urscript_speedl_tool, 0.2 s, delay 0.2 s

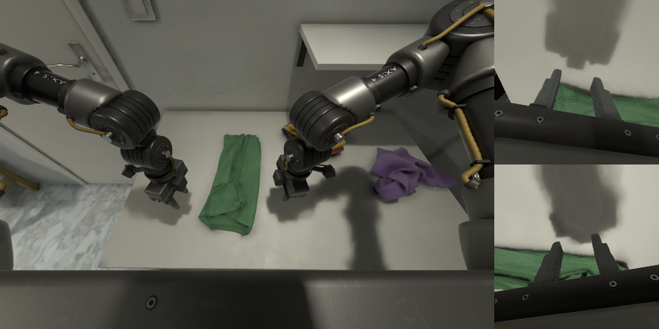R 110 493 254, -7 99 7, 18 8 -98, 43. L -204 496 231, 2 100 -5, 27 5 96, 44. Base. Head 0 54. Camera 573, 0 81 58, 100 0 0

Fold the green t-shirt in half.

speedl(in_tool([0.008, 0.038, 0.006, -0.14, -0.02, 0.39]), a=5) # right
rq_move(156) # right
speedl(in_tool([0.029, -0.011, 0.005, -0.01, -0.01, -0.19]), a=5) # left
rq_move(153) # left
set_base([0.000, 0.000, 0.00])
set_head([0.00, 0.00])
